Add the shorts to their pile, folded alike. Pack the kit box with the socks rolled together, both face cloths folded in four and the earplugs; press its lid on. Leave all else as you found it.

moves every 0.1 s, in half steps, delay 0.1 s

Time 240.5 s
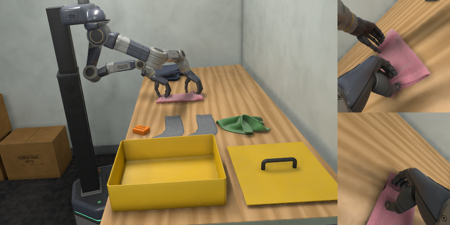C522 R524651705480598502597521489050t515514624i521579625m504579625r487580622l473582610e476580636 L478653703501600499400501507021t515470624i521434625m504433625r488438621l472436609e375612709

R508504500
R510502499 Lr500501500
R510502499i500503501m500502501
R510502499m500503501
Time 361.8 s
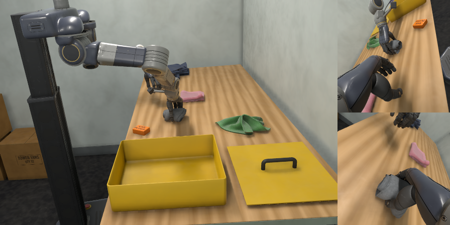C522 R493654621500600497510503599058t516519626i520591627m504594625r487595621l473596607e483560531 L466633676504600494446507584049t515485624i521421625m504421625r488420622l472418610e376590705

R498502492t500509497i500487498m500489499r500488500l500489502
R498502492t500508498i500489499m500490499r500489500l500490501
R498500494t500504499m500494500r500492500l499495500
R498500494500500500500t500497501i500498500m500497500r500497500l500497500
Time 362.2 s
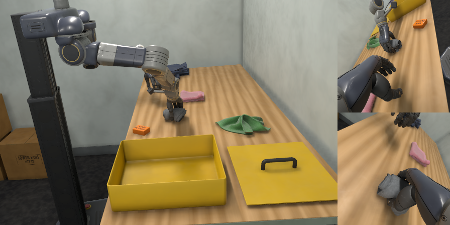C522 R493654620499600497510503599036t516528622i520578625m504582624r487582621l473583609e482560531 L466633676504600494446507584049t515485624i521421625m504421625r488420622l472418610e376590705

R498500494t499490502i501500500m500498501r500499500
R498500494t499488502i501502501
R498500494t499493501i501499501m500496501r500497500l500498500
R498500494502500500500t500497500i500499500m500499500r500499500l500500499
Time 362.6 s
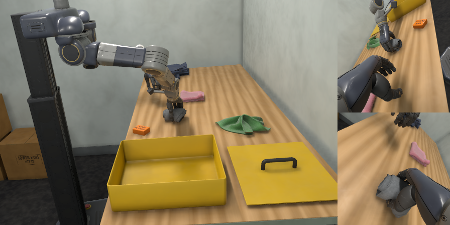C522 R492654619499600497510503599043t515520624i521577625m504579625r487578621l472580609e482560530 L466633676504600494446507584049t515485624i521421625m504421625r488420622l472418610e376590705

Rt500506499i500497499r500495500l500495500
Rt501512498i500494499m500499499
R498498498t501515497i500493499m500497499
Rt500510499i500496500r500498500l500498500
